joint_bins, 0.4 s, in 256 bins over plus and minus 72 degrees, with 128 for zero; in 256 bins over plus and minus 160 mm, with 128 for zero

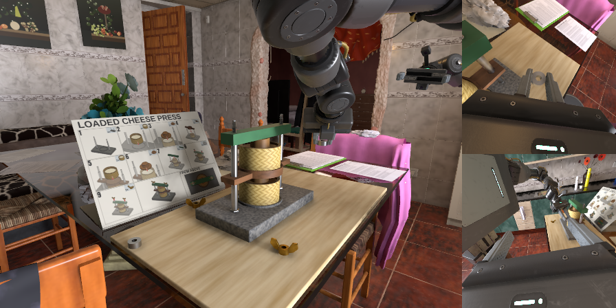R joints 42 43 -28 125 -58 39 -119, 360 -97 371, -35 93 -10, 93 36 10, 110. L joints 61 85 -91 143 -16 -25 -104, 396 280 203, 57 -53 -63, -68 -74 0, 27. Torso joints 777. Base. Camera -129 855 337, 86 -46 -23, -48 -88 -1

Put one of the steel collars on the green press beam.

128 128 128 128 128 128 128 255 147 136 147 127 97 139 163 0 128 128 128 128
